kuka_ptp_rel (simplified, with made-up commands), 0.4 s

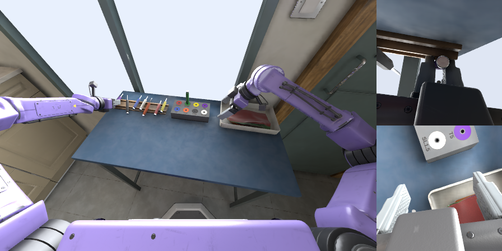R joints 89 57 102 104 -55 -86 -1, 545 -163 109, 23 44 -87, 94 -32 9, 93. L joints 133 44 9 86 -137 5 -96, 684 419 26, 78 -13 -62, 16 99 0, 15. Torso joints 609. Base. Head 0 52. Camera 125 0 518, 62 0 -79, 0 -100 0

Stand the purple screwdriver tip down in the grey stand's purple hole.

L: PTP_REL {A1 3.72, A2 -3.22, A3 -3.96, A4 0.85, A5 0.71, A6 2.24, A7 1.78}
L: GRIP(0.3)
